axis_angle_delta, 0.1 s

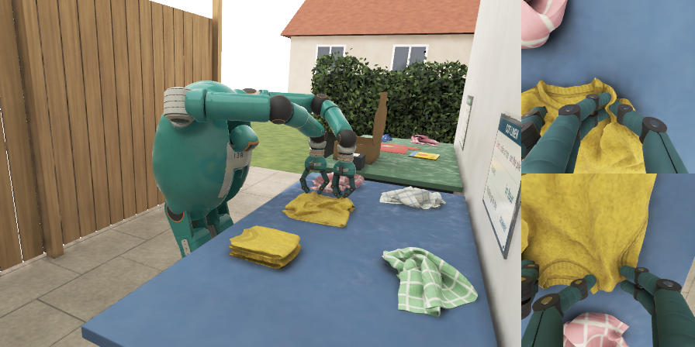R 379 190 852, 0 0 -100, -99 -14 0, 33, tips 0 -26 145, 12 25 146, -12 25 146. L 499 191 848, 1 2 -100, 99 -15 1, 0, tips 0 10 146, 12 -3 148, -12 -4 146. Base. Camera 794 -1176 1290, -42 87 -26, 89 45 4

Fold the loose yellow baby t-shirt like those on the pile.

right position: 0.0 -0.2 1.6; thumb: 0.0 0.0 0.0; index: 0.0 0.0 0.0; middle: 0.0 0.0 0.0
left position: 0.0 0.0 0.0; thumb: 0.0 -2.6 -1.4; index: 0.0 2.2 -1.2; middle: 0.0 1.9 -1.0
base: 0.0 0.0 0.0
